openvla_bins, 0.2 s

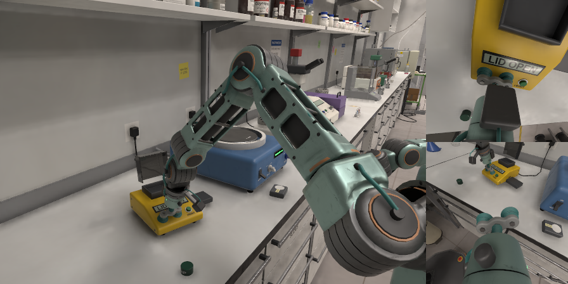R 275 129 897, -91 34 23, -2 -59 80, 40. L -129 222 927, -24 79 56, 79 -18 58, 0. Camera 1452, 2 -95 -32

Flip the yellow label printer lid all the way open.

128 128 128 128 128 128 255 110 126 129 128 127 128 0
